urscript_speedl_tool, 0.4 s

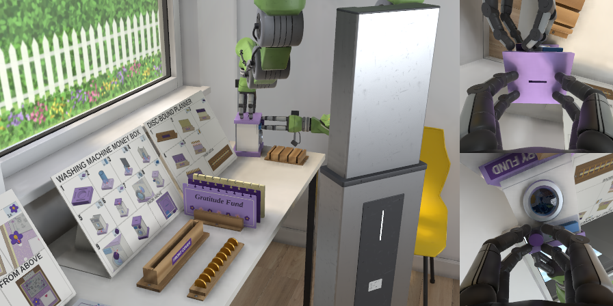R 133 696 2025, -99 0 16, -15 -30 -94, 14, tips 19 -15 147, 18 15 147, -18 15 146, -18 -15 147. L 62 649 2010, -1 100 1, -16 1 -99, 56, tips 18 36 147, 18 -36 146, -18 -36 147, -18 36 146. Base. Camera 812, -1 38 93, 100 1 0

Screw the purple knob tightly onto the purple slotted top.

speedl(in_tool([0.000, 0.000, 0.000, 0.00, 0.00, 0.00]), a=5) # right
rq_move(255) # right
set_thumb([0.000, 0.018, 0.000]) # right
set_index([0.000, -0.016, 0.000]) # right
set_middle([0.000, -0.013, 0.000]) # right
set_ring([0.000, 0.016, 0.000]) # right
speedl(in_tool([0.000, 0.000, 0.000, 0.00, 0.00, 0.00]), a=5) # left
rq_move(128) # left
set_thumb([0.000, 0.000, 0.000]) # left
set_index([0.000, 0.000, 0.000]) # left
set_middle([0.000, 0.000, 0.000]) # left
set_ring([0.000, 0.000, 0.000]) # left
set_base([0.000, 0.000, 0.000])
